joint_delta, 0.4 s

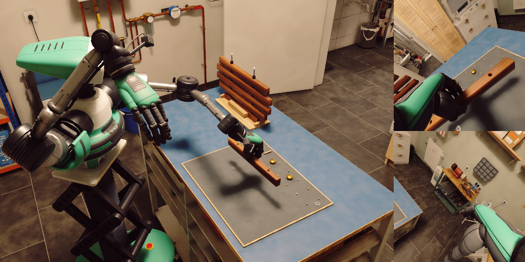R joints 151 50 -96 80 -92 113 -130, 431 -321 593, 0 0 -100, 88 -48 0, 96, tips 15 -12 123, 21 106 124, 4 106 125, -13 107 122, -28 104 102. L joints 80 28 -79 80 39 -93 91, 618 161 137, 2 0 -100, -74 -67 -1, 17, tips 16 -30 124, 21 -62 125, 4 -61 125, -13 -60 121, -28 -59 109. Torso joints 309. Base. Camera 769 -975 1096, -26 77 -58, 96 29 -5

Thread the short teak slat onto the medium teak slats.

R501498500497500501499500 L518674533642550485448485t500484495i500508498m500504498r500502499l501501500 T499
